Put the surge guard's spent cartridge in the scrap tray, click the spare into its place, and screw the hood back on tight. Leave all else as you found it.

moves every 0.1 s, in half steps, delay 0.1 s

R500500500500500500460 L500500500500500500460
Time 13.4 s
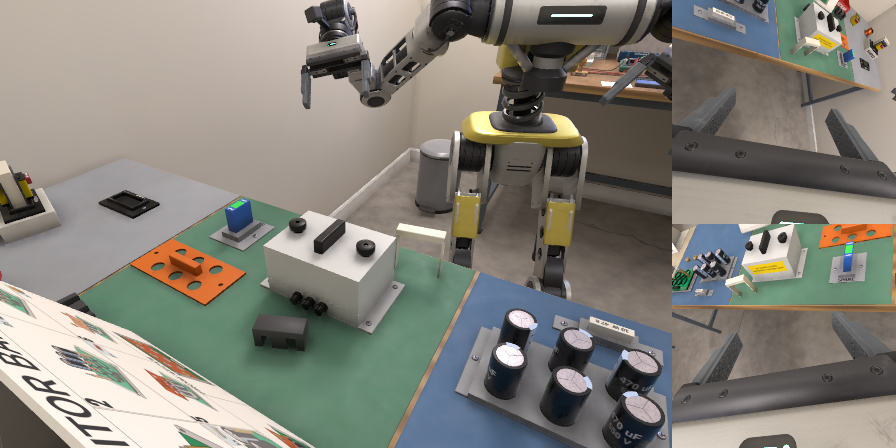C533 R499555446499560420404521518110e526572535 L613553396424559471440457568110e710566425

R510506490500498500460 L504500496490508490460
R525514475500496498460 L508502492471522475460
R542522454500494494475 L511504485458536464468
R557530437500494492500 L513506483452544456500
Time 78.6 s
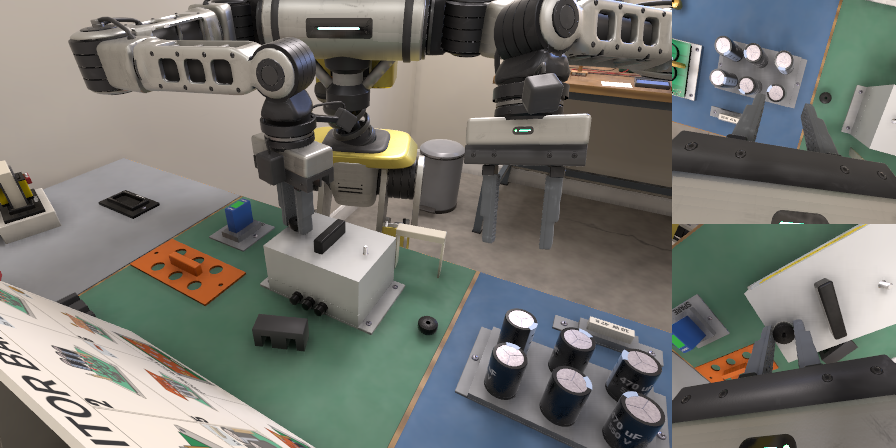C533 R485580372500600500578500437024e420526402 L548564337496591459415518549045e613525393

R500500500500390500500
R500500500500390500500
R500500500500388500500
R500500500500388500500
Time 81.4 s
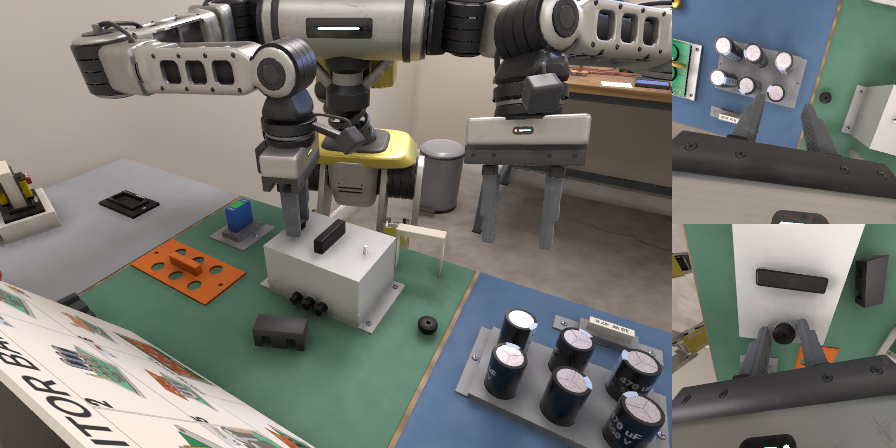C533 R485580372500600500470500405033e420528402 L548564337496591459415518549045e613524393

R500496500500438500500
R500494500500400500500 L500500500
R500494500500394500500
R500494500500394500500
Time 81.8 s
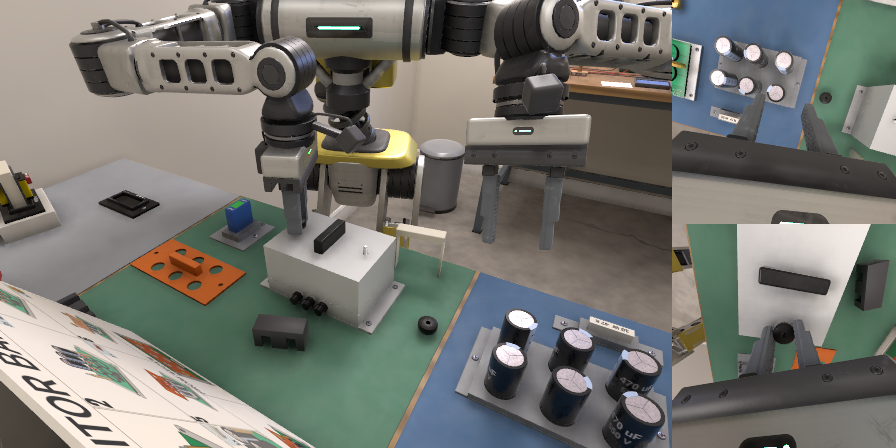C533 R485580372500600500494500400024e420527402 L548564337496591459415518549045e613524393

R500494500500392500500
R500494500500392500500
R500494500500392500500
R500494500500392500500
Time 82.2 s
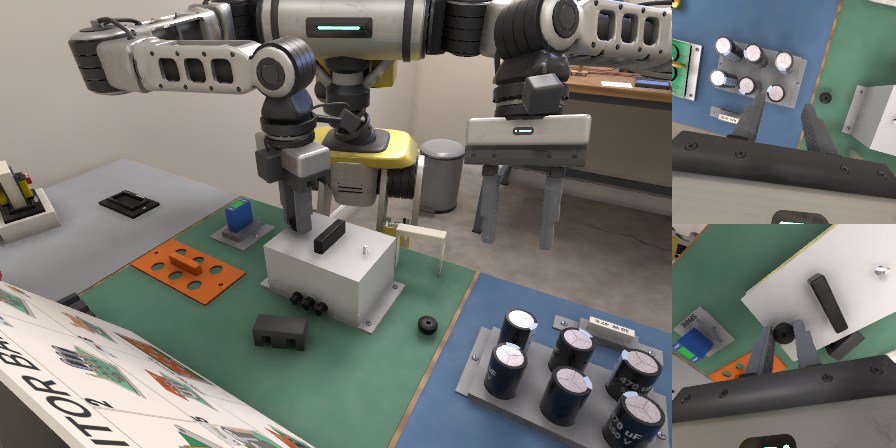C533 R485580372500600500568500427024e420527402 L548564337496591459415518549045e613524393

R500494500500394500500
R500494500500394500500
R500494500500392500500
R500494500500392500500
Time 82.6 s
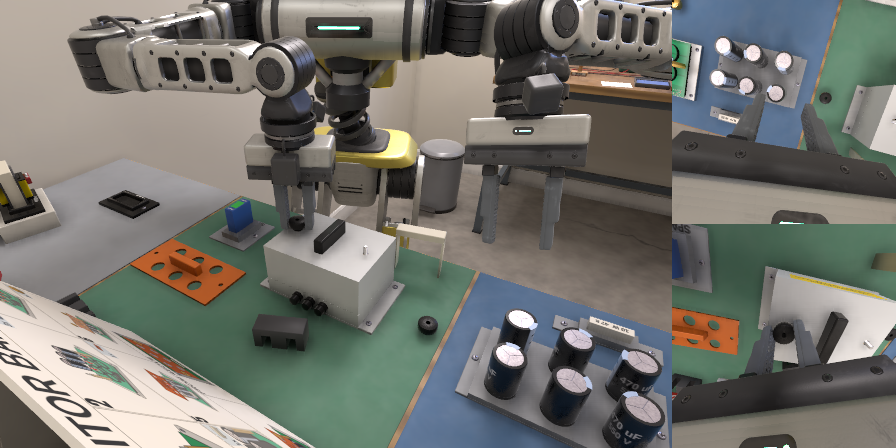C533 R485580372500600500600500498024e420526402 L548564337496591459415518549045e613524393

R500494500500392500500
R500498500500392502500
R500502500500400502500
R500502502500438500500
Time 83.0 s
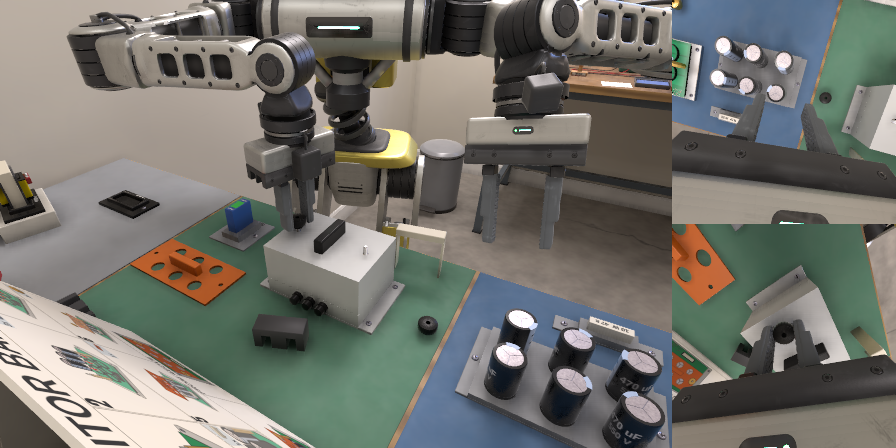C533 R485579372500600500570500571024e420525402 L548564337496591459415518549045e613524393

hold
hold
R500500500500500500500
hold
R500496500
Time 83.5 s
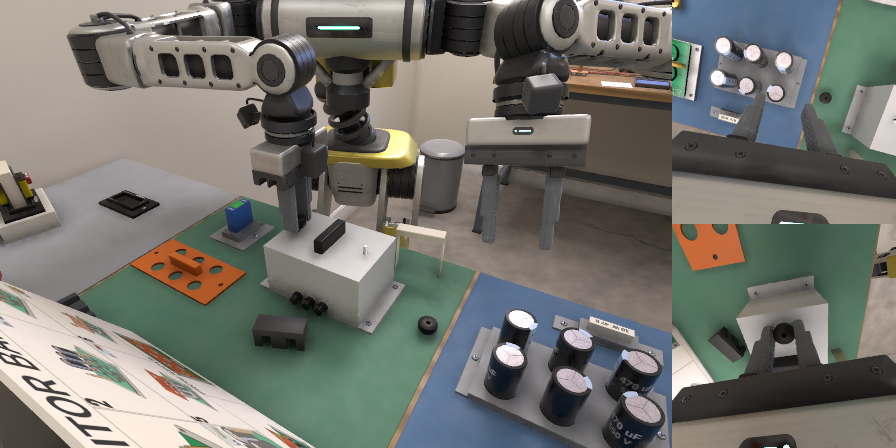C533 R485579372500600500548500588024e420525402 L548564337496591459415518549045e613524393

R500482500
R498468506500504500500
R491466530500508500500
R485470559500512500500
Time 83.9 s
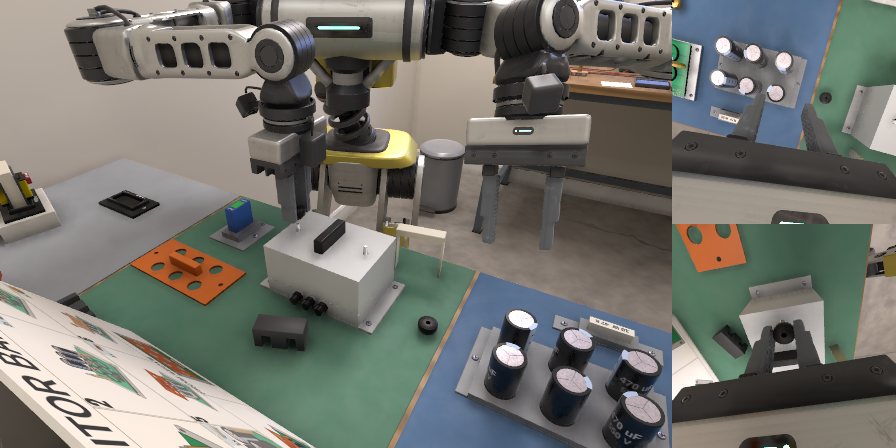C533 R485574373500600500550500587024e419523402 L548564337496591459415518549045e613524393

R480486581500512500500
R478502591502512500500
R478514593502514500500
R478526589502516500500
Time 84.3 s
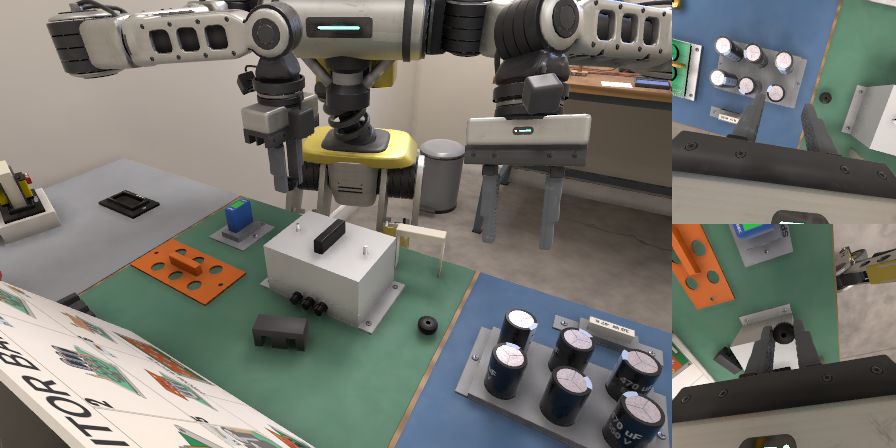C533 R480572391500600500558500582024e411522407 L548564337496591459415518549045e613524393

R481550575502516500500
R486570557502516500500
R491584532500514500500e492538510
R497586512500512500500e498544508
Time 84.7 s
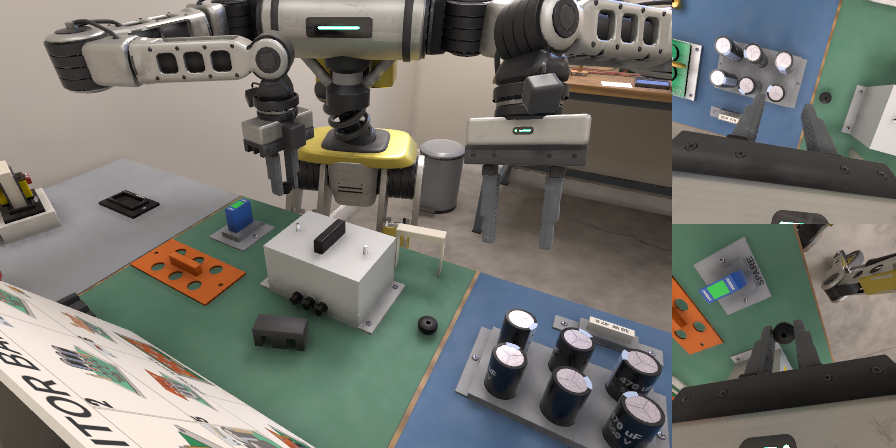C533 R477584406500600500567500574024e405528411 L548564337496591459415518549045e613524393

R500572502500508500500e502542506
R500552500500506500500e502528504
R500534500
R500522500
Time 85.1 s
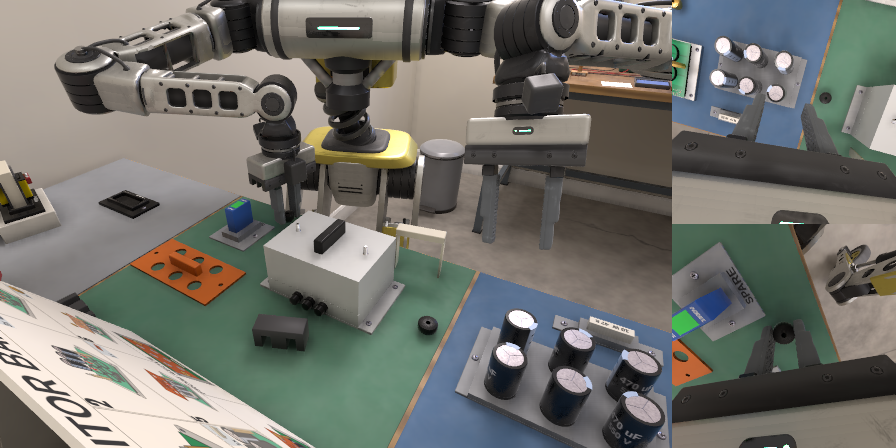C533 R476599407500600500571500570024e405536412 L548564337496591459415518549045e613524393

R500512500
R500508500500500500518
hold
hold
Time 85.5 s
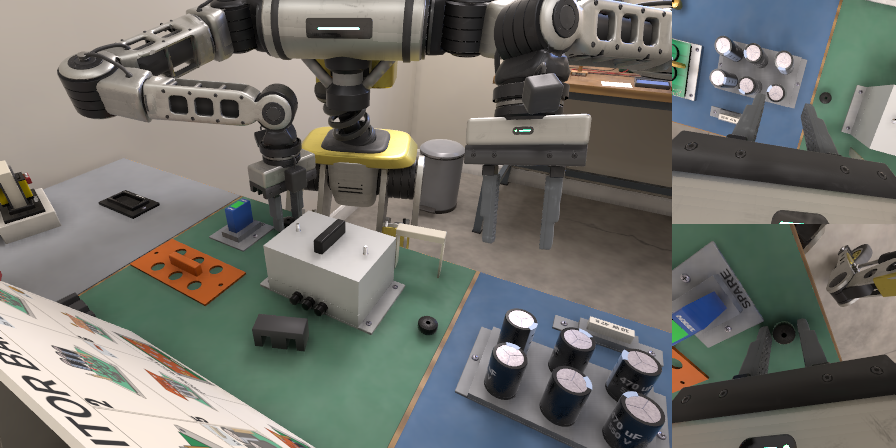C533 R476601407500600500571500570042e405538413 L548564337496591459415518549045e613525393

hold
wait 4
R500496500
R500478500
R500458500500506500500
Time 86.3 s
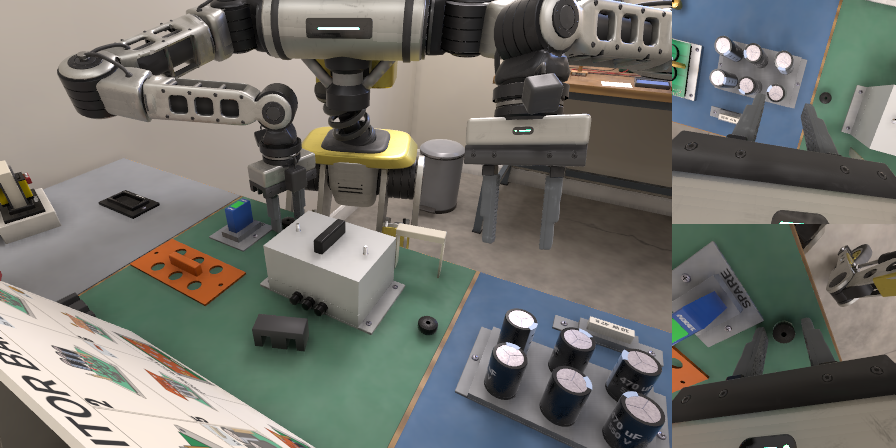C533 R476601407500600500571500570042e405538413 L548564337496591459415518549045e613525393

R500446498496534500500
R500442496492564500500 L496500502500500500495
R498442496490580498500 L481502513500500502500
R496444494488582497500 L459502526502502504500
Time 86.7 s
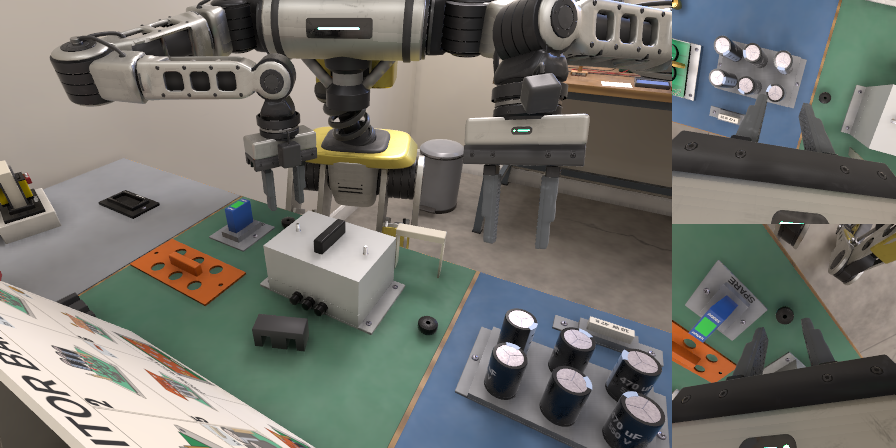C533 R476589406500600496590502543042e405533412 L547564338496591459414518549040e613525393

R490448490488580495500 L436504543502502506500
R483454487490580492503 L420506554502502508500e467498469
R477460483490582490500 L412506558502502510500
R473466481490582490500 L409506560502502510500
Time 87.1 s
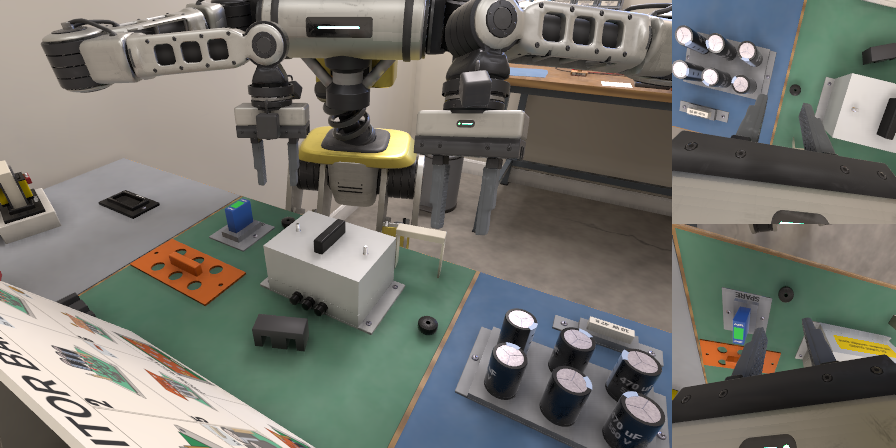C533 R474577404499599488599499483045e403528413 L532565347490591461414513550040e608525388

R467470475489580488500 L409506560502502510500
R463474472487578487500 L409504560502502510500
R459480470487578487500 L410504558502502510500e434506463
R454484466489580484500 L418506554502502510500e432502467
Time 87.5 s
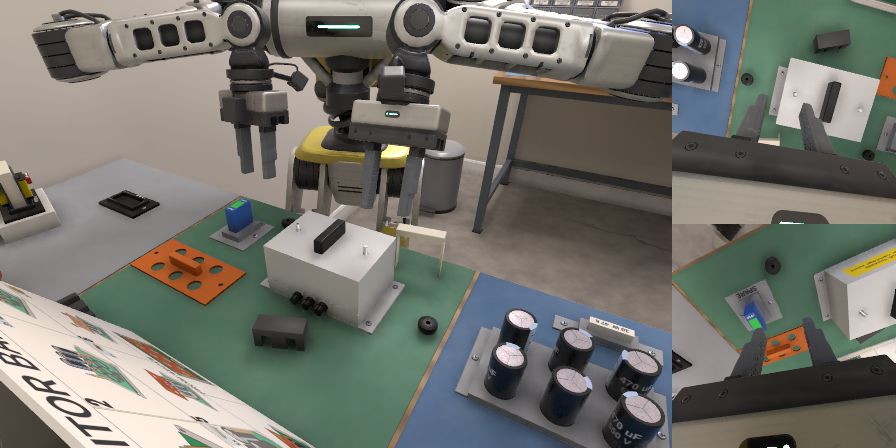C533 R466571398498598480571487431045e397526418 L512566361483591462414506552040e595527379

R450486464489580482500e464500542 L440504541502502508500
R448486464487578481500 L461502526502502504500
R450484464485578481500 L479498513
R452488466487576479500 L490504506502500502500
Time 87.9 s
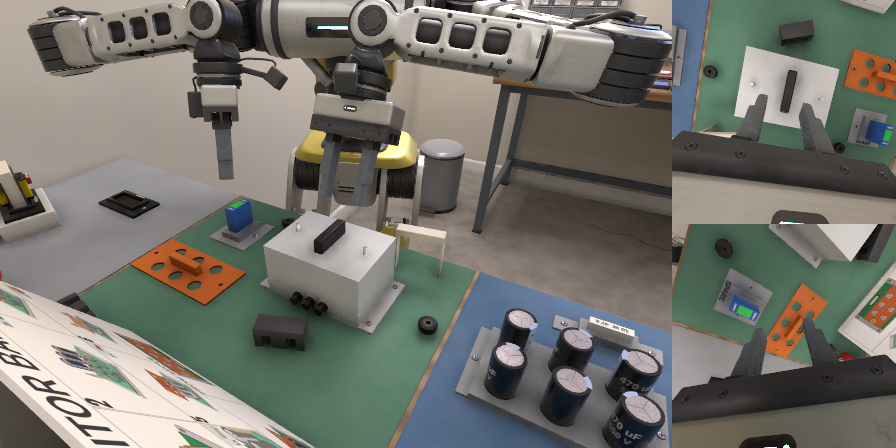C533 R455568390498596473517473405045e390525427 L500567368479591464415501553040e583526374

R450486464487574477500 L496502502
R452488466489572476500
R463490474491558480500
R473492481491540486500
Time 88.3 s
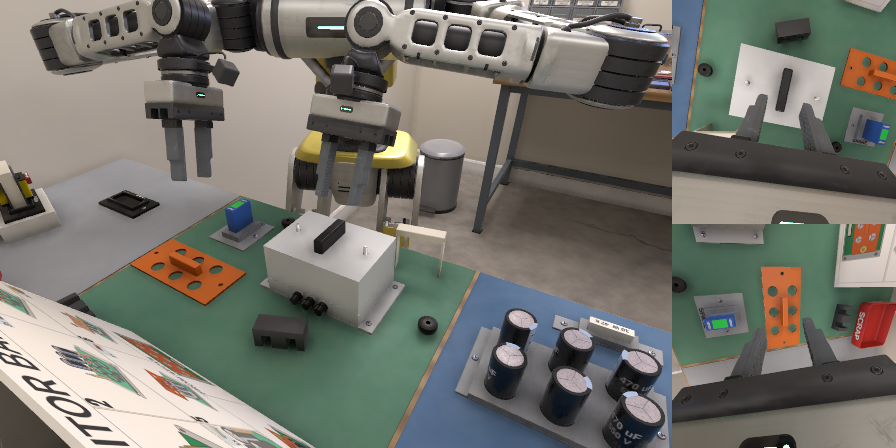C533 R445565383497594466461467414045e385527435 L500567369478591464415500552040e582527374

R486496491496522492500
hold
hold
hold
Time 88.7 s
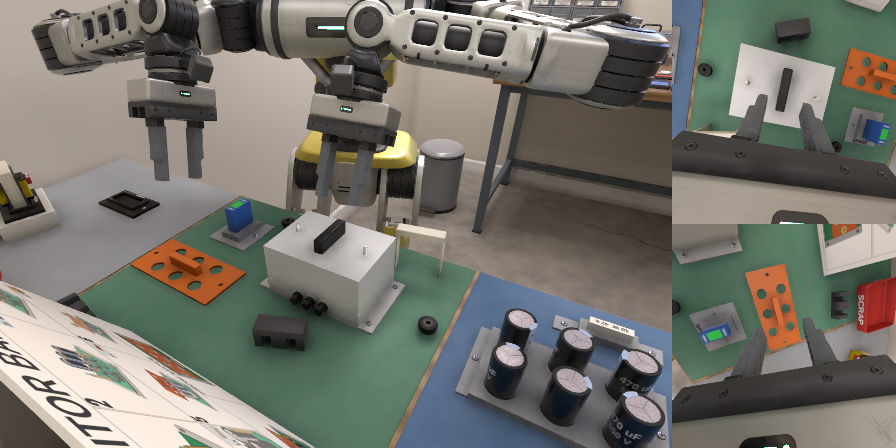C533 R442564381497593464447468421045e384527438 L500567369478591464415500552040e582527374

L498514494500500500490
L493530486
L489544482
L487546483498502500500
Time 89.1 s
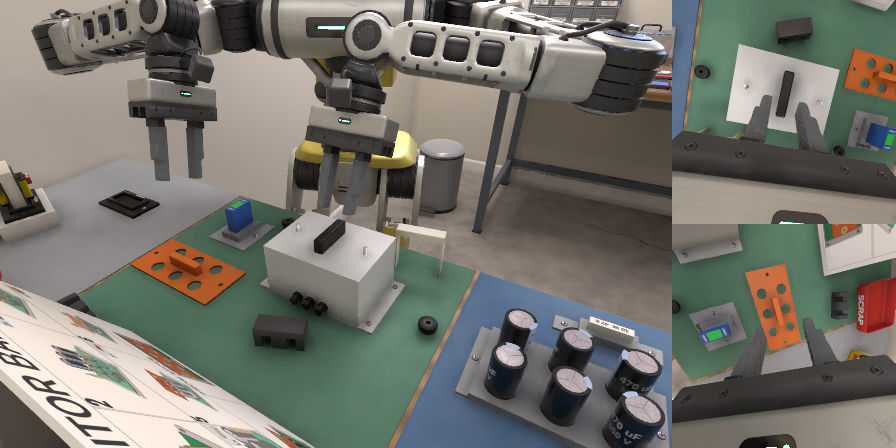C533 R442564381497593464448468421045e384527438 L499572367478591464415500552030e582529374

L491538486
L494524490
L498514492
R500500498 L498508496
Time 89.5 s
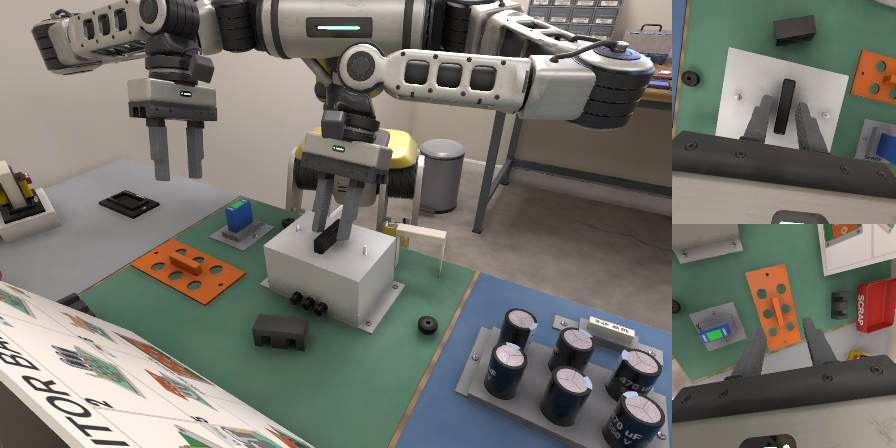C533 R442564381497593464448467421045e384527438 L497579364478591464415501553030e580533374

hold
hold
L500500500500500500470
hold
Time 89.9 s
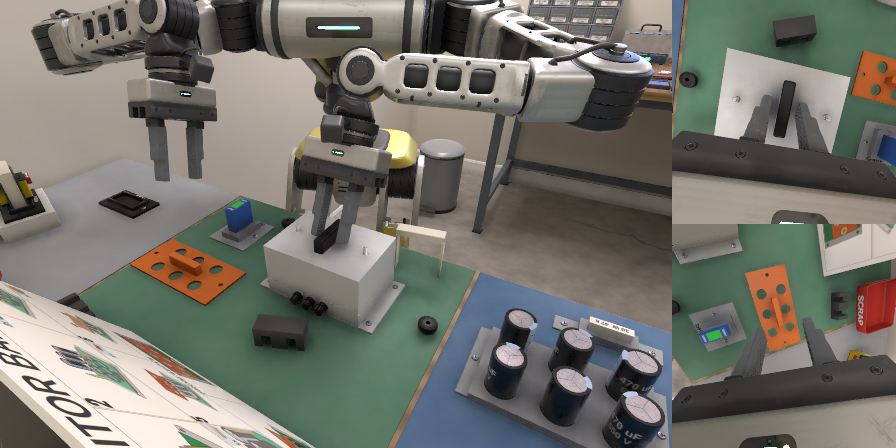C533 R442564381497593464448467421045e384527437 L497580364478591464415501553030e580534374

hold
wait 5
L500498500
L500482500
L500462500
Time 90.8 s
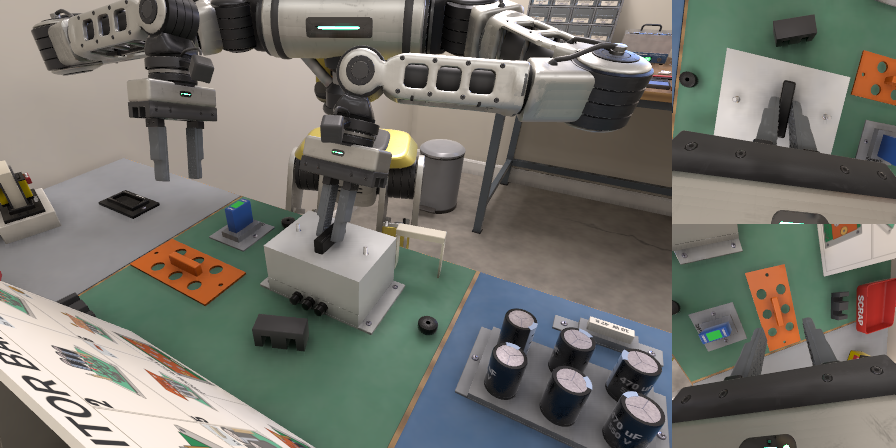C533 R442564381497593464448468421045e384527437 L497579364478591464415501553013e580534374

L500442500
R504500500 L500424500
R522502495504500500500 L508410496
R542502490508500500500 L521410487
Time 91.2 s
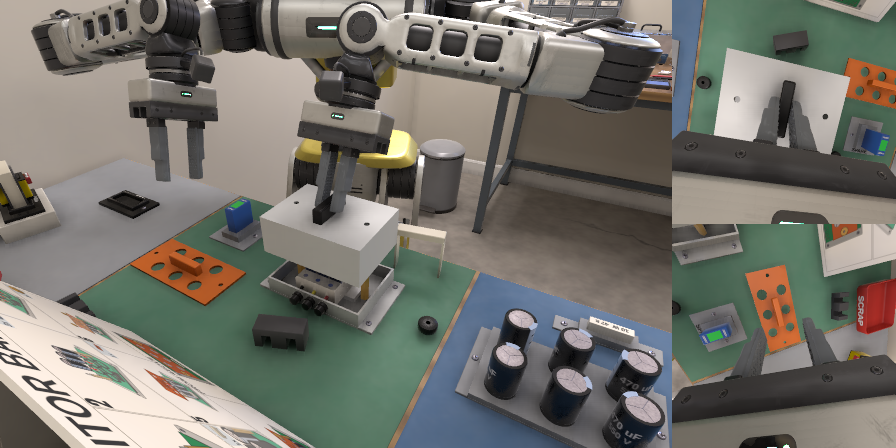C533 R443565381497593464448468421045e384527437 L497565364478591464415500553013e580528373

R567504481514500499500 L551436470
R585504476518500497500 L576466457
R595506474520500497500e576492411 L590486450
R597506474520500499515 L592496448
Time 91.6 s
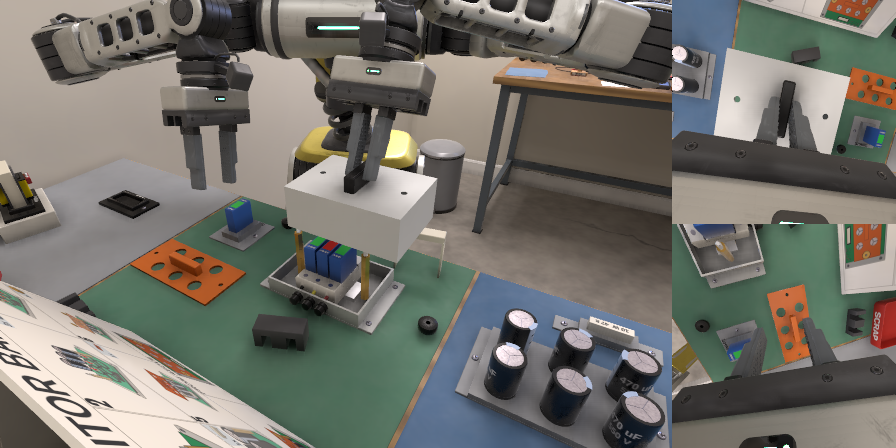C533 R461566376498597477447479418045e398527417 L512553355478591464415500553013e594522379

R597510476520500499500 L590500448
R595514476520500497500 L592500448500498500500
R591520476520500497500 L592498448e560498547
R583522478518500497500 L590500448e552496546
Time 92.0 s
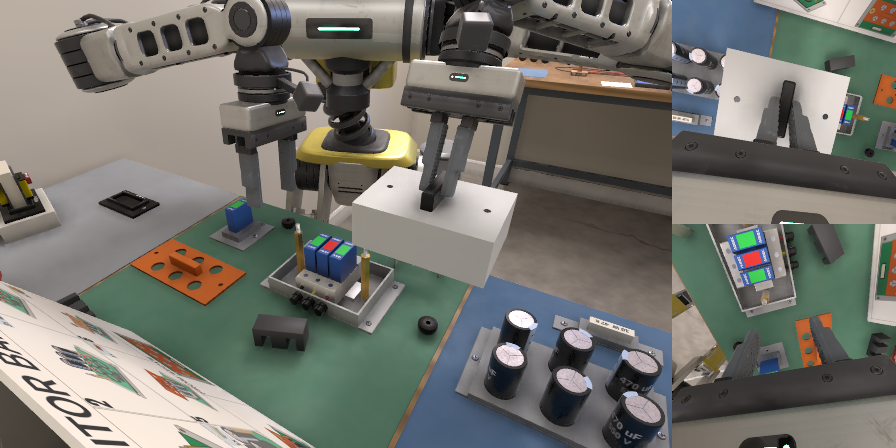C533 R480568371499600491447492416060e413527406 L530553345478591464415500553013e606524386

R561518483512500497500 L588500450
R538512490508500498500 L582500454
R520506495 L561498465
R510504498 L539498478
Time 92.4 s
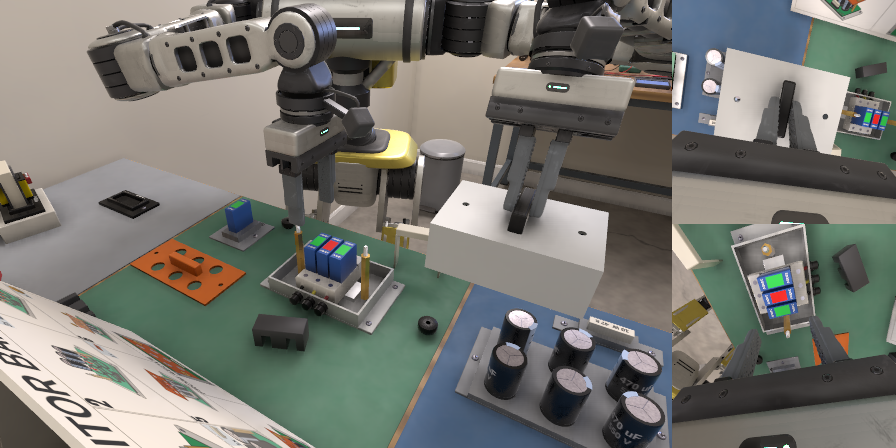C533 R492572368500600500447500415060e427528399 L548554335478591464415500553013e615524396

L521498487
R500500500500500500500 L510500494
hold
hold
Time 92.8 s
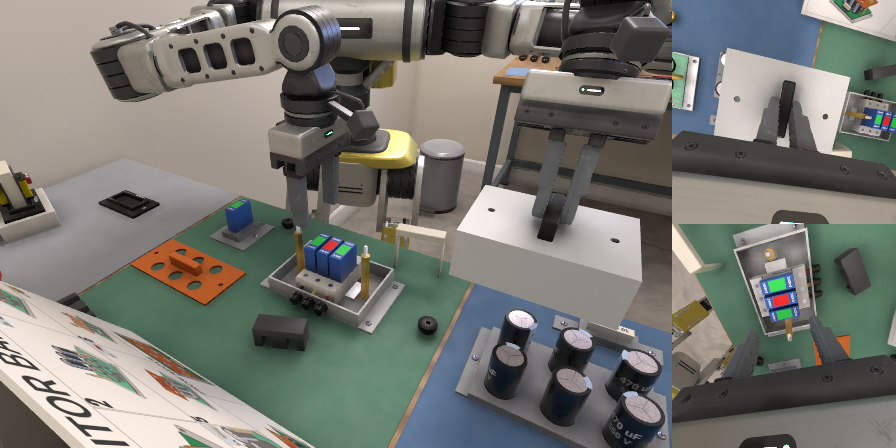C533 R492572368500600500447500415060e429528399 L552554332478591464415500553013e617524398

hold
R512518491500498500497
R521538485
R521556485 L500498500
R516564489
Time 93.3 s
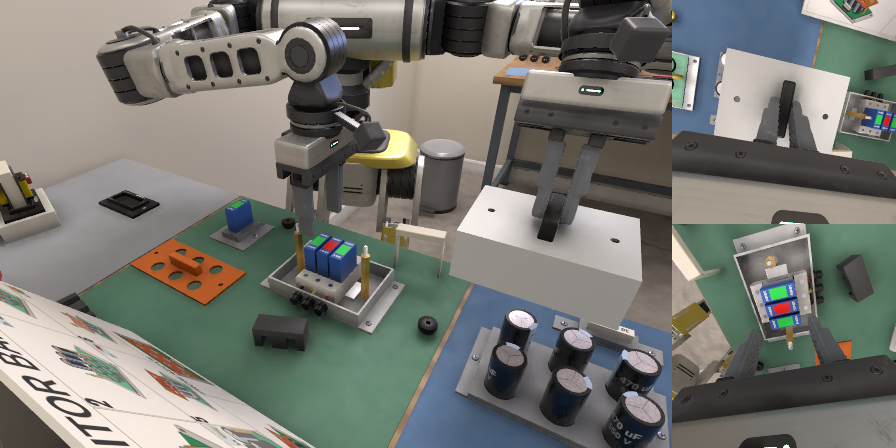C533 R495576366500600501448500415057e431530398 L552554332478591464415500553013e617524398

R510556496
R504536498
R500520500
R498510500
